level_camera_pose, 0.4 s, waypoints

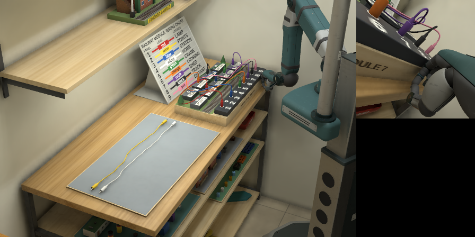R 415 1271 2376, -15 90 40, -29 -43 86, 0, tips 17 38 106, 19 50 107, 7 44 69. Base. Camera 2102, 0 52 85, 100 0 0
R604818844485590540471457586000t500500500i500500500m500500500 B500500500

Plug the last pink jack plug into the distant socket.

R600817847485590540469457585000t500501499
